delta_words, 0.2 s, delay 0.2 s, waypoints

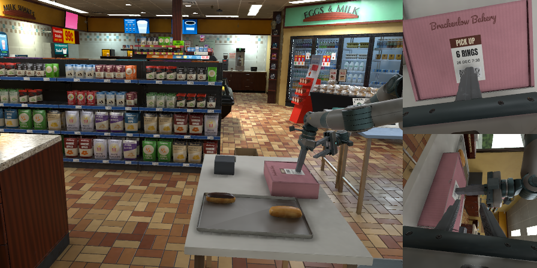R 606 473 1675, -77 16 -61, -21 -98 1, 50. L 495 543 1578, -18 98 1, 7 0 100, 0. Base. Camera 630, 0 23 97, 100 -2 0

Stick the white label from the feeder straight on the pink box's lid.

R left 2 down 1 tipaway 0 L right 1 down 6 tipaway 0 B500500500
